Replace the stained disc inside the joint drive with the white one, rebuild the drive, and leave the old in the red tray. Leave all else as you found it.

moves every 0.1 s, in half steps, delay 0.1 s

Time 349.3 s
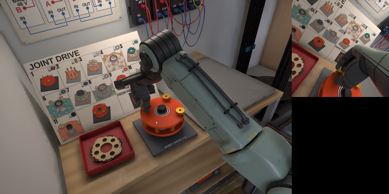C538 R482596365500600500463500593020t520535648i531573650m508575650r487549579e550575281

Rt503533487i497484494m499481492r500500497
R500498500500516500500t503533487r500500497
R500500500500536500500t503534486i497484494r500500497
R500500500500546500500t504535486m499480491r500501497
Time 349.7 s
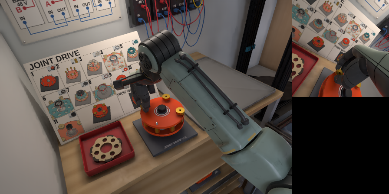C538 R482596365500600500468500595017t519537648i531571649m508574650r487549574e549575281

R502500501500548500500t507536485i497483493m499479490r500501497
R502500501499546497500t509540482i497481492m499477488r500501497
R502500501499546497500t512544479i496479491m498474487r500501497
R502500501500548500500t513545478i496480491
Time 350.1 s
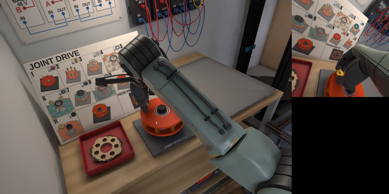C538 R482596365500600500502500600016t514537647i531570649m510575650r487550570e544574282

R503500499500548500500t516545478m495473486r500501498
R503500497498548499500r500501499
R503500499498548499500t520545478i496483492m495472485
R502498501498532499500t521543479i494481491m501475487
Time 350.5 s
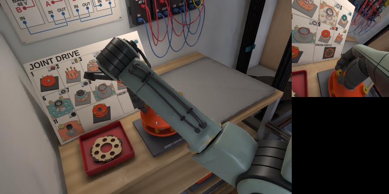C538 R482596365499600501537500593013t510539646i532569649m505574650r487551568e538572286

hold
R498498499498504499500
Rt521544478i496475489
R498500499500500500500
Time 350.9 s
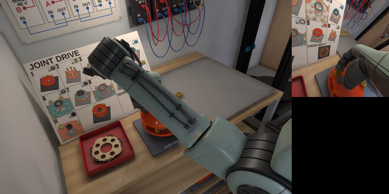C538 R483596365500600500550500586016t511538647i530573649m513573649r487551568e534570288

Rt523545477m493475486
hold
Rm496483491
hold
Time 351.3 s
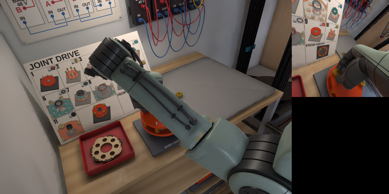C538 R484596365500600500551500586013t516538647i528574650m510566646r487551568e535571287

Rt515535486i499479492m496488494
Rt505513497i500493498m498496498
Rt500499500i499500500m501501500
Ri499500500m502502501
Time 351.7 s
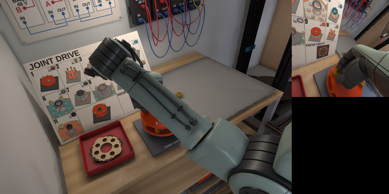C538 R484596365500600500551499586013t516538648i529575650m508565646r487551568e535571287

Rt501499500i499500500m501501500
Ri500501500m501501500
R489502503t501498499i499503499m501503499
Rt503495500i500507500m501511501r500499503
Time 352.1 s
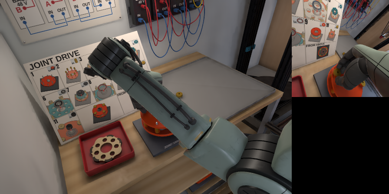C538 R484596365500600500551500586018t515535648i528576650m510568647r487551568e535570287

Rt505491501i501512500m501517502r500498507
Rt504493501i502513500m500519503r500497508
Rt502497501i503510500m499510502r500499507
R502500501i503506500m498501501r500499505
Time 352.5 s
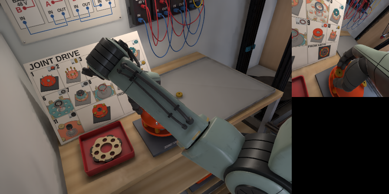C538 R483596365500600500551500586042t519527648i530589650m511587649r487549575e534570288

R502498501t500501500m498497500r500500503
R497492501i500498500r500500502
R494482500i499496500
R496474499i499495500
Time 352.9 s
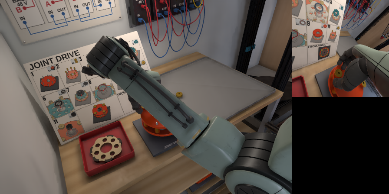C538 R483595365500600500550500586042t519527648i532591650m509585649r487548579e534570288

R502470501500498500500t500502500i499495500m500498500
R511476512500488500500t500503500i500496500m500497500
R520484523500476500500i500496500
R528492530500468500500t500503500i500499500
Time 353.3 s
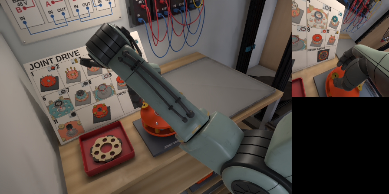C538 R484589367500600500545500590036t520529648i531585650m508583649r487549580e533570289

R532496536500466500500t501515497i499493499m499493498r500500497
R534498537500464500500t500499500i500499500m500499500r500499500
R534500537500464500500t500503500i500498500m500498500r500500501
R534500539502464501500t499493502i500501501m500503502
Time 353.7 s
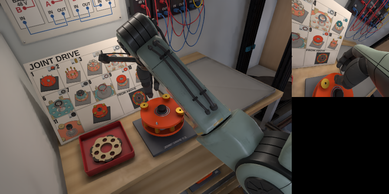C538 R491588375500600499519500598026t520535648i530581649m508580649r487548579e540571289

R533500539502464501500t500496501m500502501
R534500537500464500500
R532500536499464502500
R532504536501466503500
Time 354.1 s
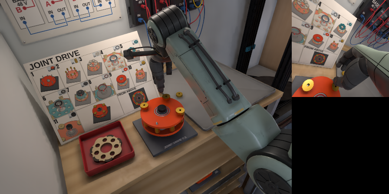C538 R498588383500600499491501600032t520531649i530582650m508582650r487548580e546572291

R532506536502466501500
R531512534502464501500
R529516533502464501500
R528522530500464500500
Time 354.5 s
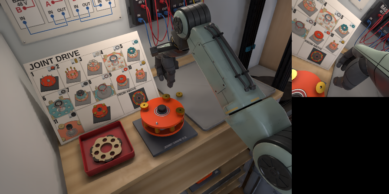C538 R505590391500600500464500593032t520530649i530582650m508582650r487548580e550572294

R527526528500464500500
R525532527500466500500
R523534527502466501500
R523536525502464501500
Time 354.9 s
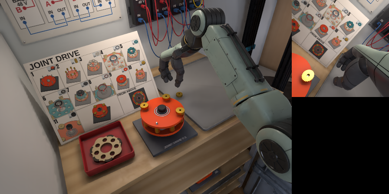C538 R510597397500600500440500580032t520530649i530582650m508582650r487548580e553571299

R523536525500464500500
R521538524500464500500
R520538522499466502500
R513532517500472500500
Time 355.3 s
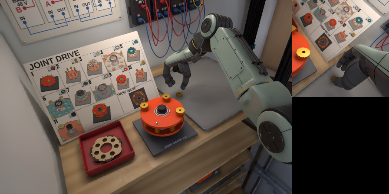C538 R515605403500600500420500560032t520530649i530582650m508582650r487548580e556569305

R509524509500480500500
R505514504500490500500
hold
hold
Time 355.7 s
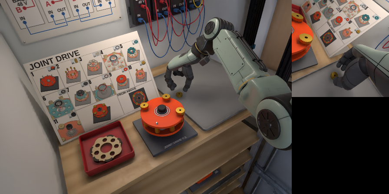C538 R517610405500600500413500549032t520530649i530582650m508582650r487548580e557566310

R500514500
R500528500
R501532498
R500528500
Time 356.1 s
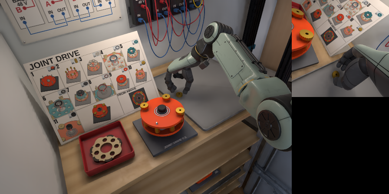C538 R517614405500600500413500549032t520530649i530582650m508582650r487548580e557566310

R500522500
R500514500502500501500
hold
R501502498
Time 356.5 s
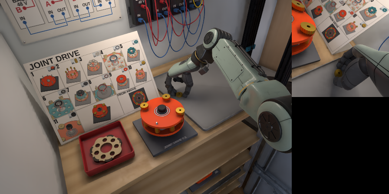C538 R517618405500600500413500549032t520530649i530582650m508582650r487548580e557567309

Rt500503500i500497500m500498500
Rt500506500i500494500m500495500
Rt500506500i500494500m500495500
Rt500505500i500494500m500494500
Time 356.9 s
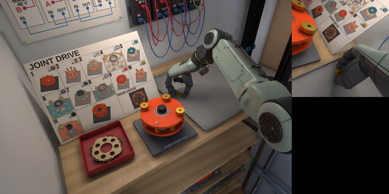C538 R517618405500600500413500549025t520534649i530577650m508578650r487548580e557567309

Rt500501500i500494500m500494500
Rt500503499i500498499m500499499
Rt500508497i500497498m500498498r500500498
Rt501514496i499496498m500497498r500500496
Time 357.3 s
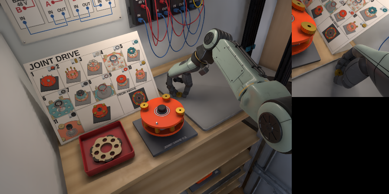C538 R517618405500600500413500549021t520535649i531574650m508576650r487549580e557567309

Rt501514496i499494498m500494498
Ri499493498r500500496
Rt501512497r500500497
Rr500500497
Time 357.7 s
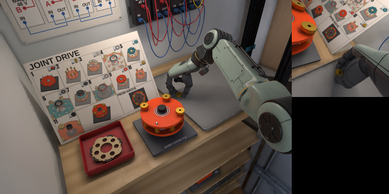C538 R517618405500600500413500549019t520537648i531575650m508576650r487549575e557567309

Rr500501497
R500498500
R500490500r500501497
R500480500
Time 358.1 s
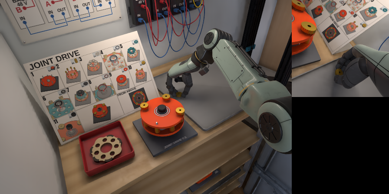C538 R517618405500600500413500549019t520537648i531574650m508576650r487550571e557567309

R500468500r500501497
R499456497500498500500
R492442487500490500500
R487434470498482499500r500501499
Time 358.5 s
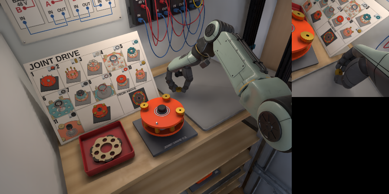C538 R517609404500600501412499548019t520537648i531574650m508576650r487551568e557567309

R482426454498476499500
R473422441498472499500
R467434428498468499500
R463452416498468499500
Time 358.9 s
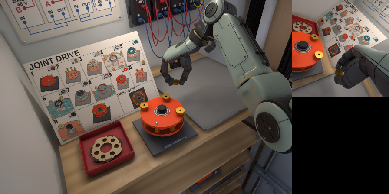C538 R512593393500600501405500531019t520537648i531574650m508576650r486552567e556567309

R461476407497468501500
R459496402497468501500
R457506401498470499500
R457508401498470499500
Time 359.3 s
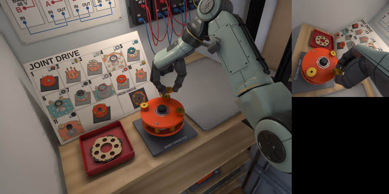C538 R503589373500600501400500508019t520537648i531574650m508576650r486552567e554570302

R457510401496470501500
R458510406497472501500
R467508422497476501500
R475504441497482501500
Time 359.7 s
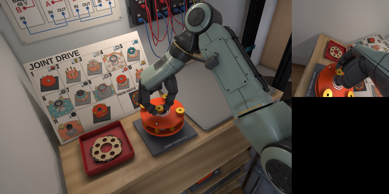C538 R494591352500600501401500486019t520537648i531574650m508576650r486552567e553573291

R487502470
R497502491
Rt502512497m499494497
R500500500
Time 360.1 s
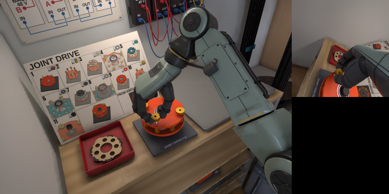C538 R492591346500600500402500481019t520537648i531574650m508576650r486552567e553574288

R500500500
R500506500498498499500
R502512501
R504514501500500500500
